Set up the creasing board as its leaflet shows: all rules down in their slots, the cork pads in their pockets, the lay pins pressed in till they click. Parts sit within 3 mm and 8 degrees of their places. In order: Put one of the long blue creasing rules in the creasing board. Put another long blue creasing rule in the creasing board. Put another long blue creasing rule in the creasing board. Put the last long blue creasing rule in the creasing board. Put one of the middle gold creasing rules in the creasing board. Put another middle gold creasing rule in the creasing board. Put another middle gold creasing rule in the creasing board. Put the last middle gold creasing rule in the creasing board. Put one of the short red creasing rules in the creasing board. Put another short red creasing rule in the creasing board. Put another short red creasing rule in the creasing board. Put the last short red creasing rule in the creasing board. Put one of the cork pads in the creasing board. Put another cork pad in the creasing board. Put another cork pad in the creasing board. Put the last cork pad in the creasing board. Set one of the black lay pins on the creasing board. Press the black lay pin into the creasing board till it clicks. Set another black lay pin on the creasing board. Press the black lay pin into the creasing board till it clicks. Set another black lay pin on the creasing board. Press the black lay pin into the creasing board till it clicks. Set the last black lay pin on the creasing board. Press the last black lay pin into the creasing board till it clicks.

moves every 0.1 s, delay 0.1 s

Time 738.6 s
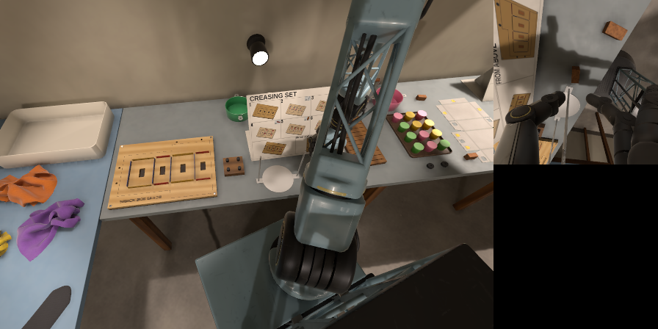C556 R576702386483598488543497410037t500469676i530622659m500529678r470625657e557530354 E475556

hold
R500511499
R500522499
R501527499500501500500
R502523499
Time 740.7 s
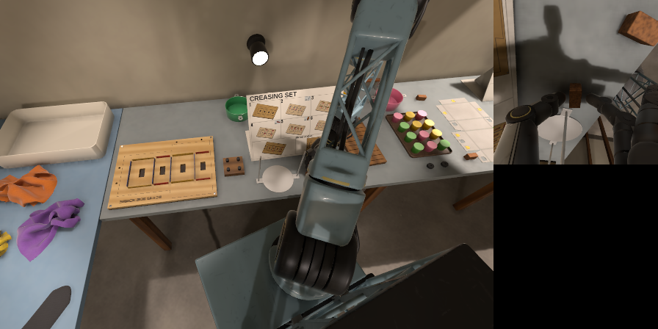C556 R576725386483598488542496409037t500469676i530622659m500529678r470625657e566546368 E475556

Rt500502500i500502498m500499500
Rt500506500m500495500
hold
Rt500506500i500503497m500495500
Rt500506500m500495500
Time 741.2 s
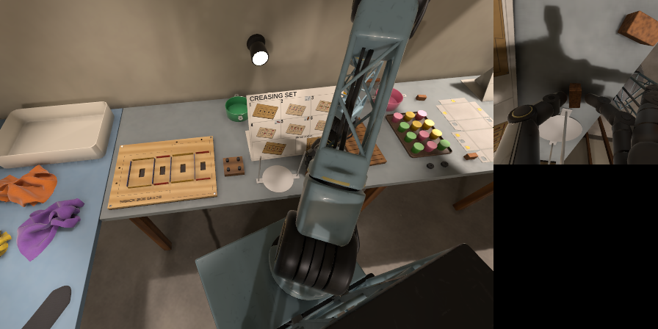C556 R576725385483598488542497409030t500473676i530621660m500526678r470625657e566546368 E475556

Rt500506500m500495500
Rt500506500m500495500
Rt500506500m500495500
Rt500505498i500503497m500493498r500499501
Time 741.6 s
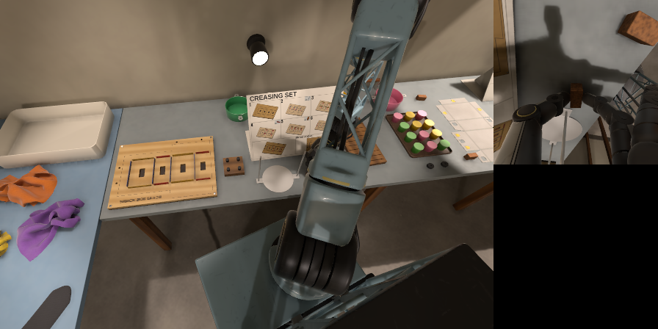C556 R576725385483598488542497409020t500478676i530621660m500521678r470625657e566546368 E475556

Rt500513494i500500499m500480491r500494505
Rt500520490i500496503m500467484r500493506
Rt500522489i500494505m500465482r500493506
R500499500t500522490i500494504m500465483r500492506
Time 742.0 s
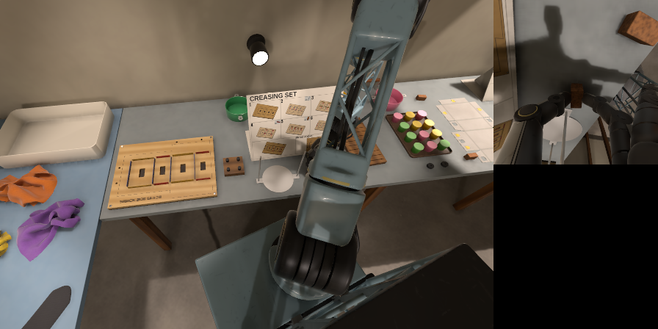C556 R576725385483598488542497409016t500481675i530617664m500520678r470620660e566546368 E475556

R500493500i500496503r500492506
R500486500i500496502r500492506
R500479500i500494504r500492505e495484487
R500477500i500496503r500492505e494483486
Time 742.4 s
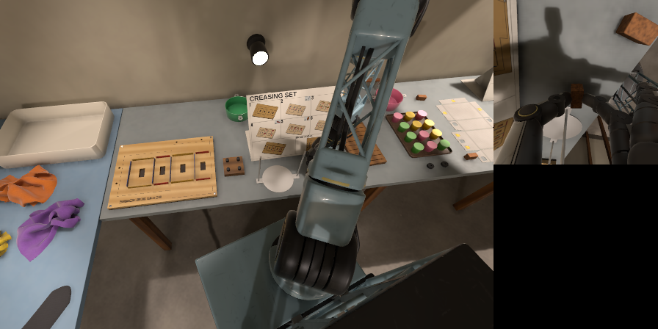C556 R576722386483598489542497409014t500482675i530611668m500520677r470612667e565544366 E475556

R501484500i500494503r500493504e495489490
R500494500i500497501r500493504e497496497
Ri500499500r500494503e499501500
Ri500496502r500495502
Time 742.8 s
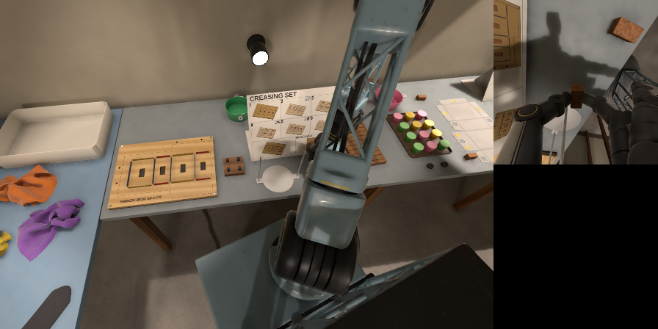C556 R576716386483598489542497409014t500482675i530603673m500519677r470603673e564539362 E475556

R500498500i500494503r500496502
R500487500r500496502
R499474500500499500500
R500459500500497500500i500496501r500497501
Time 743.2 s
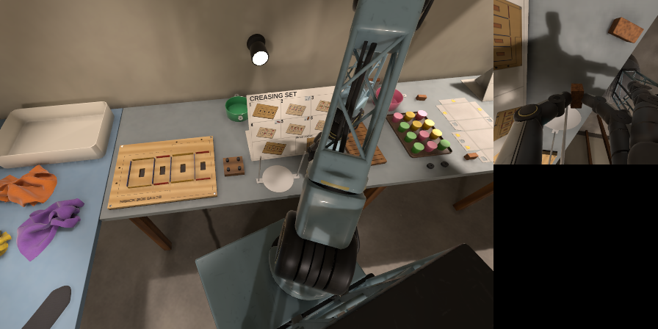C556 R576714385483598488542497409014t500482675i530599675m500519677r470597675e562538361 E475556

R500450499499495499500
R500444500499493499500
R499442500499492499500
R497442500499492499500
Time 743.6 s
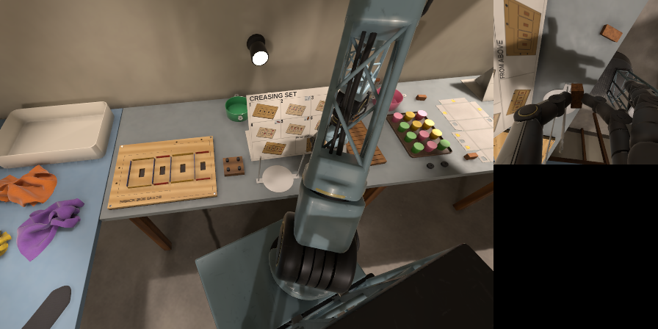C556 R576695386484598488547496412014t500482675i530595676m500519677r470594676e554526349 E475556

R492444499498492499500
R478449499498491499500
R465457499498491498500
R453467499498491498500
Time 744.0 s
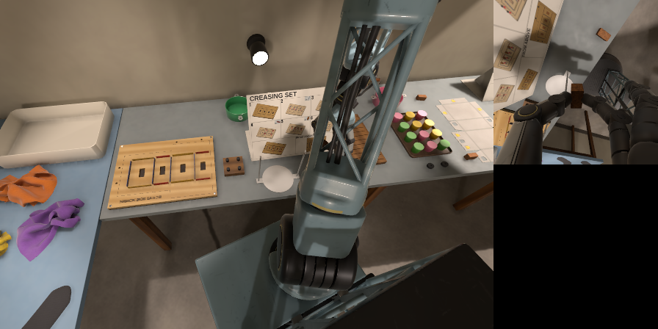C556 R572672385487598485557495418014t500482675i530595676m500519677r470594676e545515332 E475556

R446476499499491499500e483488474
R443484499499491499500e485492480
R442489499499490499500e485495485
R441493499499490499500
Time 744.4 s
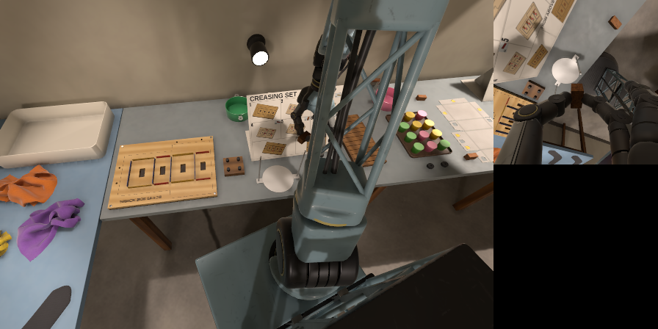C556 R552661385492598483567492426014t500482675i530595676m500519677r470594676e537509320 E475556

R441496499499491499500
R441498498499491499500
R440499499500490499500
R440500499500490499500
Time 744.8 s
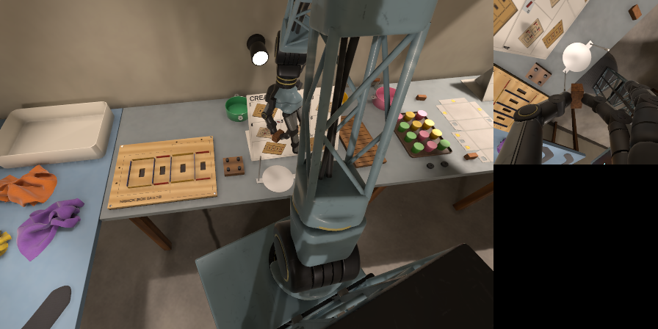C556 R528659384497598481576490436014t500482675i530595676m500519677r470594676e530508317 E475556

R441500498500490499500
R441501498500490499500
R441503499500490499500
R441505499500491499500
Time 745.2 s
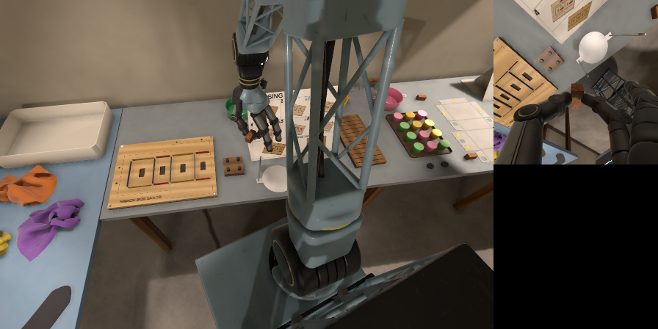C556 R503659384503598481584487448014t500482675i530595676m500519677r470594676e522509317 E475556

R441507499500491499500
R442508499500490499500
R442510499500490499500e475512516
R443512499500490499500
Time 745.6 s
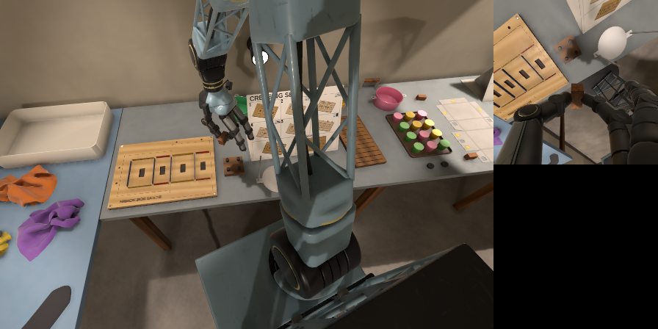C556 R479662383508598482590485460013t500482675i530595676m500519677r470594676e511513322 E475556

R443514499500491500500
R443517499501491500500
R444519499501491499500
R445521500501490499500
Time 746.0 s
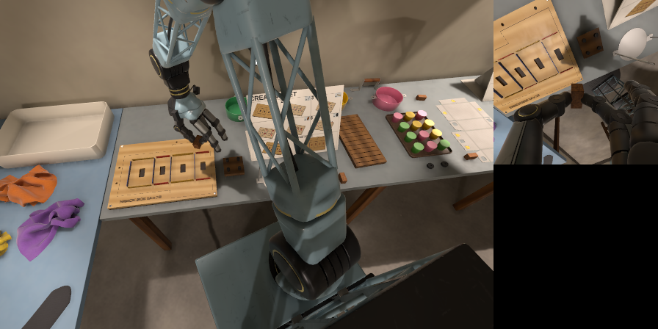C556 R456668383512598483595483472013t500482675i530595676m500518677r470594676e499520329 E475556

R447523501501491499500
R448525500501491499500
R448527500501491500500e465528515
R448529500501491500500e465530514
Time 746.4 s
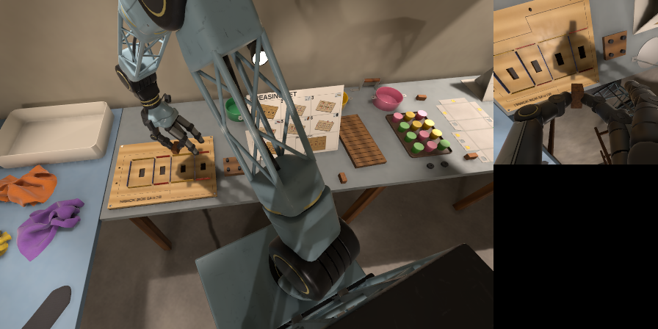C556 R434677383517597485597481485013t500482675i530595676m500518677r470594676e483530335 E475556

R450530501501492500500e464533512
R450530500502492499500e463535508
R451530500502493499500
R451531500501492500500
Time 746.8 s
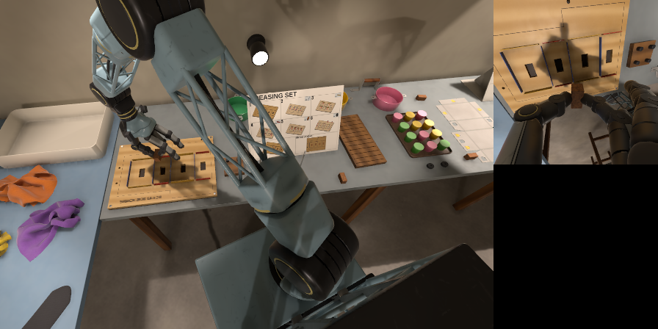C556 R413689383521597488598479497012t500482675i530595676m500518677r470594676e468544340 E475556

R453533502501493500500
R457534502501493500500
R463534501502494500500
R475530500
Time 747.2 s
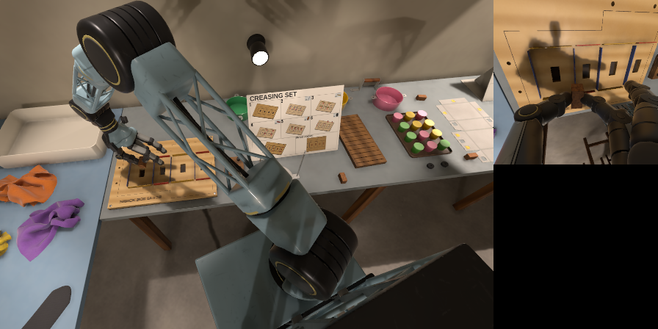C556 R393702383523597491597477507012t500482675i530595676m500518677r470594676e453561342 E475556

R485524500501498501500
R495516502
R498510501
R500506500
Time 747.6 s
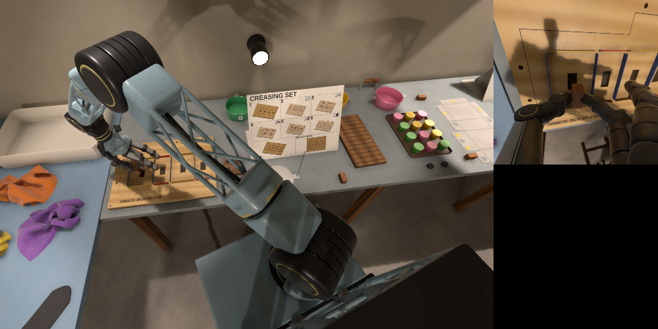C556 R386713383524597493597477511012t500482675i530595676m500518677r470594676e446571342 E475556

R500503499
R501501500
hold
R501500501
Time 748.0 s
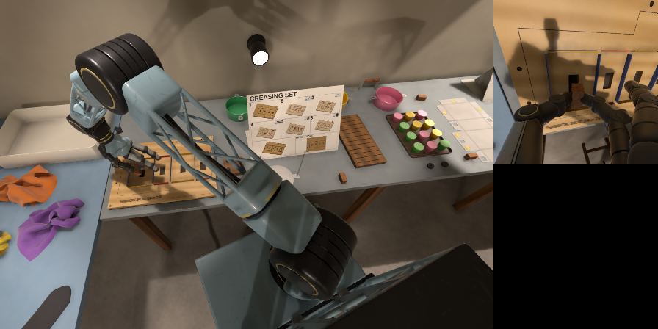C556 R386715383523597493597478511012t500482675i530595676m500518677r470594676e446572342 E475556

Rt500520491i500500501m500467482
hold
hold
R499505503
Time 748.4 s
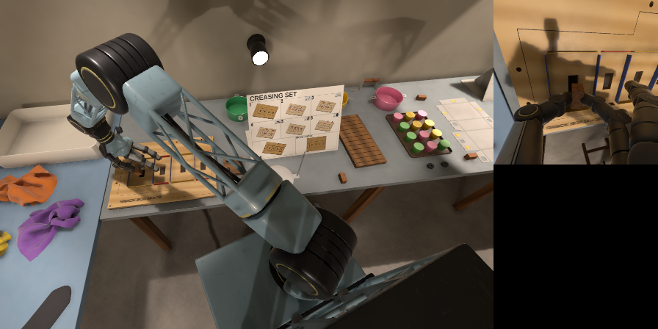C556 R386715383523597493597478511012t500482675i530595676m500517677r470594676e446572342 E475556

R499511506500500499500
R500513506e497514507
R500510502
R500506500500500500500
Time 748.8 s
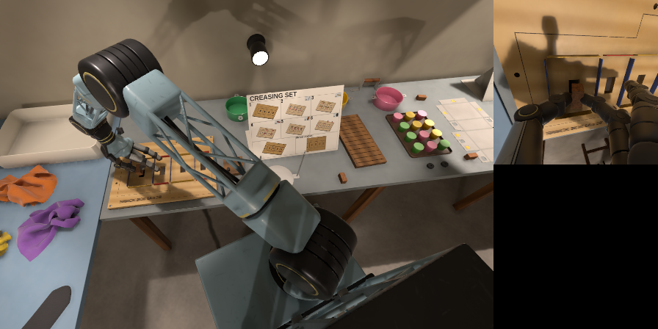C556 R386718385524597493597477511012t500482675i530595677m500517677r470594676e445576344 E475556

R500505499
R500505499
R500504498499500501500
R501503499496499504500
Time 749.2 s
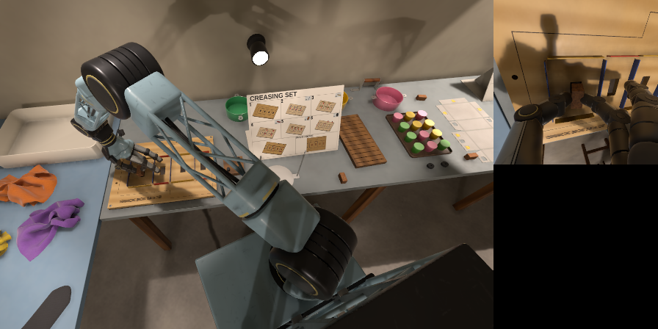C556 R386721385524597493597476511012t500482675i530595677m500517677r470594676e444578344 E475556

R503503502493499508500
R503503503492499510500
R503502503492500510500
R502501502495500507500
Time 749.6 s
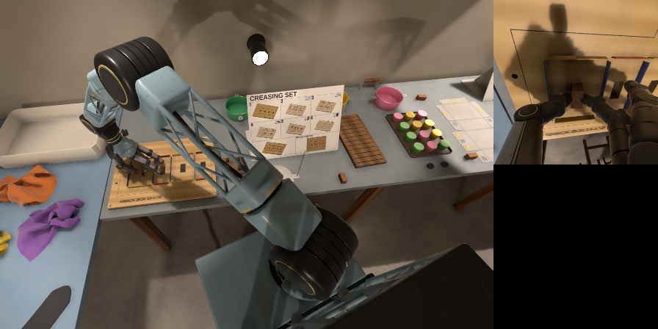C556 R386722385516598486598486513012t500482675i530595677m500518677r470594676e449577350 E475556

hold
R500500500
R500500500
hold
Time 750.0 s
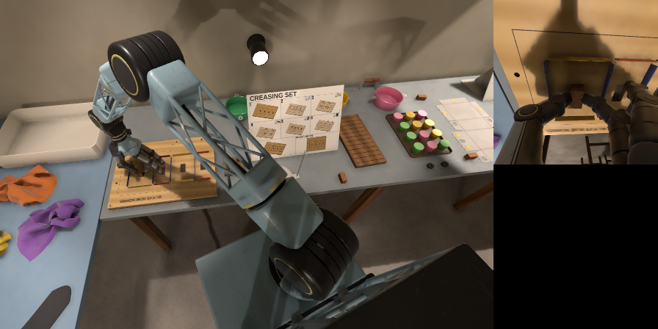C556 R386722385510598482599492514013t500482675i530595677m500519677r470594676e453576355 E475556

hold
hold
R501501501499500500500
hold
hold
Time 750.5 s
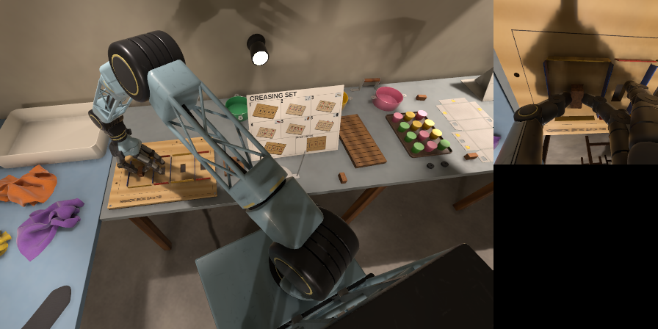C556 R386722385510598481599493514014t500482675i530595677m500519677r470594676e453576355 E475556

R500501499
R500501500
Rt500510496m500481492
Rt500499500m500499500
R500501499m500500501
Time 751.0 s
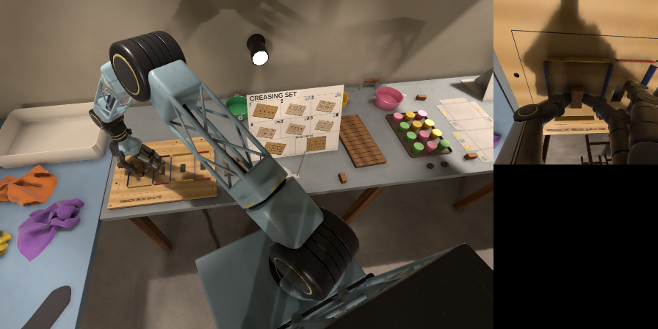C556 R386722386510598481599493514015t500481675i530595677m500520677r470594676e454577355 E475556

Rt500499500m500499500
Rt500499500m500499499
Rt500498500m500499499
Rt500494501m500502499
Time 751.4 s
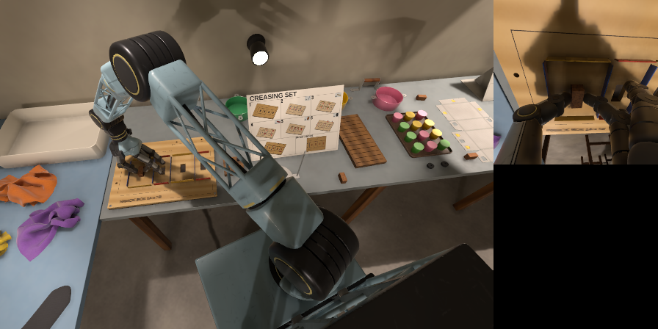C556 R386722385510598481599493514019t500481675i530595677m500523679r470594676e454576355 E475556

Rt500493501m500502499
Rm500502499
Rt500494501
R500498500t500494501m500499500
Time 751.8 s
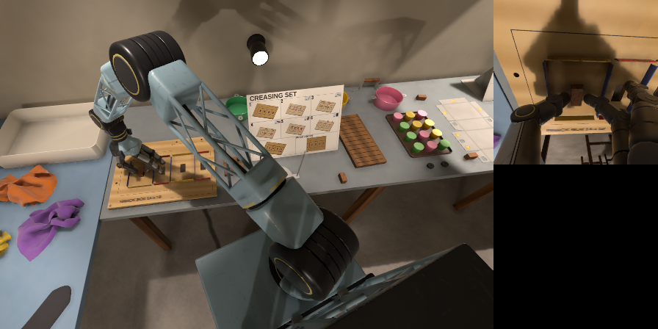C556 R386722385510598481599493514024t500477675i530595677m500525677r470594676e453576355 E475556

R500491500
R502482500t500492501i500515492m500503501r500515492
R507473500t500492500i500517491m500507500r500517491
R515466500501498500500t500490500i500517490m500511500r500517490e516471496
